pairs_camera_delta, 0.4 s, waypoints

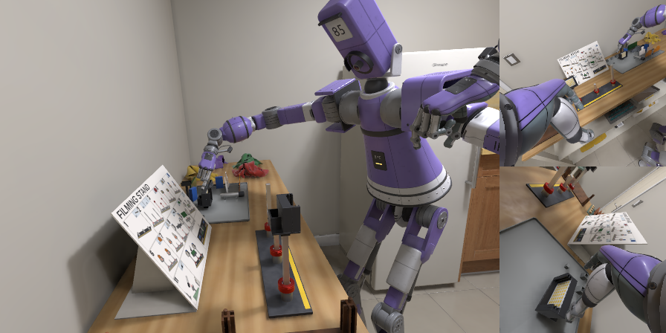R -198 77 1198, -26 94 22, -1 23 -97, 63, tips 15 -7 125, 15 99 126, 6 43 74, -10 40 66. L 388 -51 574, 8 87 49, 100 -5 -7, 29, tips 15 -16 124, 15 -78 125, 7 -43 74, -10 -40 66. Base. Camera 1283, -6 -97 -25

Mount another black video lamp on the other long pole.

R: position x=-6 y=+10 z=+17 rotation rx=+1.0 ry=-2.0 rz=+0.2 grip=-1 thumb thumb_x=+0 thumb_y=+1 thumb_z=+0 index index_x=+0 index_y=+1 index_z=+0 middle middle_x=+0 middle_y=+0 middle_z=+0 ring ring_x=+0 ring_y=-1 ring_z=-1 | L: position x=+0 y=+0 z=+0 thumb thumb_x=-1 thumb_y=+1 thumb_z=+0 index index_x=+0 index_y=+0 index_z=+0 middle middle_x=+0 middle_y=+0 middle_z=+0 ring ring_x=+0 ring_y=+0 ring_z=-1 | base forward=+0 left=+0 turn_left=+0.0
